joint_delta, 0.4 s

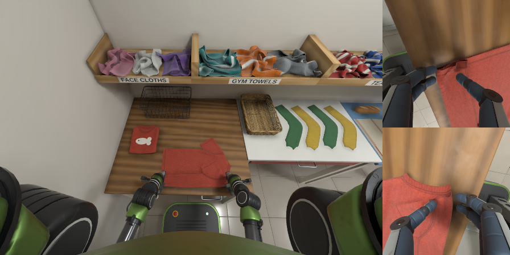R joints 9 -44 119 34 -31 132, 281 -218 805, 20 -1 -98, -94 -27 -19, 36, tips 0 -27 146, 12 26 147, -12 26 147. L joints -14 -42 119 3 -26 172, 288 171 805, 20 0 -98, 92 -33 19, 37, tips 0 27 145, 12 -27 147, -12 -26 147. Torso joints 687. Base. Head 0 57. Camera 99 0 1680, 54 0 -84, 0 -100 0

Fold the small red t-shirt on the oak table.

R488521551416408603499t500500500i500500500m500500500 L534516551550392444499t500500500i500500500m500500500 E500500
